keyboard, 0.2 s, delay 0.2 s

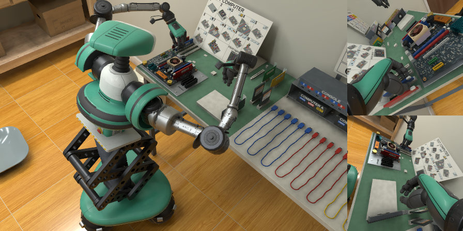R 234 944 1059, -1 100 -2, -19 2 98, 5, tips 15 37 125, 24 57 126, 6 57 126, -10 40 66, -22 39 59. L 16 1073 1513, 9 100 3, -63 4 77, 15, tips 15 -32 124, 24 -62 125, 6 -62 125, -10 -40 66, -21 -39 60. Base. Camera 1964, -1 74 67, 100 1 0

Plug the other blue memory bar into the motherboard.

L> x14 thumb 0 -2 0 index 0 4 0 middle 0 3 0
